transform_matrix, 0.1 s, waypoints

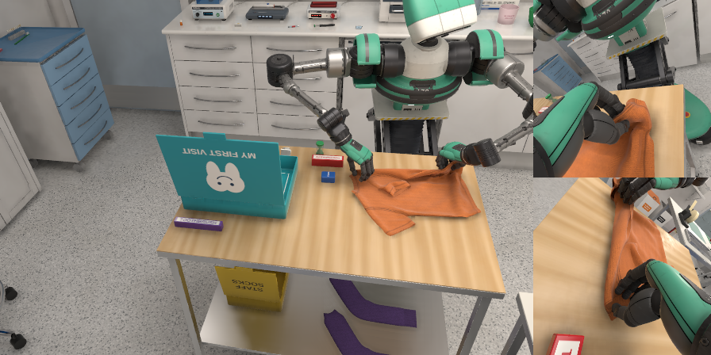R 428 -241 819, 1 0 -100, 38 92 1, 14, tips 15 32 124, 21 62 125, 4 62 126, -12 62 122, -28 64 110. L 430 56 847, -28 5 -96, 87 43 -23, 0, tips 15 -44 122, 22 -56 125, 4 -55 124, -13 -51 122, -28 -53 109. Base. Camera 1619 -419 1739, -78 -9 -62, -7 100 -6
right matrix: -0.923 0.384 0.010 0.428 0.384 0.923 0.002 -0.241 -0.008 0.006 -1.000 0.819; gripper: 0.014; thumb: 0.015 0.032 0.124; index: 0.021 0.062 0.125; middle: 0.004 0.062 0.126; ring: -0.012 0.062 0.122; little: -0.028 0.064 0.110
left matrix: -0.401 0.872 -0.281 0.430 0.902 0.430 0.048 0.056 0.162 -0.234 -0.959 0.847; gripper: 0.000; thumb: 0.015 -0.044 0.122; index: 0.022 -0.056 0.125; middle: 0.004 -0.055 0.124; ring: -0.013 -0.051 0.122; little: -0.028 -0.053 0.109
base: 0.000 0.000 0.000

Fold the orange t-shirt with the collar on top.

right matrix: -0.920 0.392 0.007 0.428 0.392 0.920 0.010 -0.241 -0.002 0.012 -1.000 0.819; gripper: 0.015; thumb: 0.014 0.033 0.124; little: -0.028 0.065 0.110
left matrix: -0.369 0.853 -0.368 0.444 0.907 0.418 0.059 0.055 0.204 -0.312 -0.928 0.837; thumb: 0.017 -0.052 0.119; index: 0.021 -0.048 0.122; middle: 0.004 -0.054 0.123; little: -0.028 -0.054 0.109
